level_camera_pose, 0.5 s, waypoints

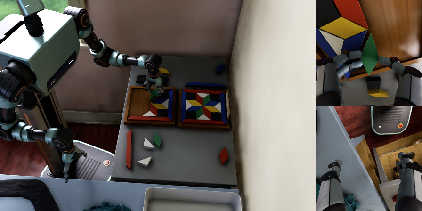R -406 1353 798, 0 100 0, 39 0 92, 126, tips 0 -75 146, 12 74 147, -12 74 147. L -33 1350 1259, 0 100 1, -89 0 46, 34, tips 0 29 130, 12 -23 131, -12 -22 131. Base. Camera 1402, -1 75 66, 100 1 0
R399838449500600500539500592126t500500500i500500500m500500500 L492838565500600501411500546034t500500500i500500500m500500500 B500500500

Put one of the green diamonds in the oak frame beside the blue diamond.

L492838564500600500411500545019t500494498i500504499m500503499
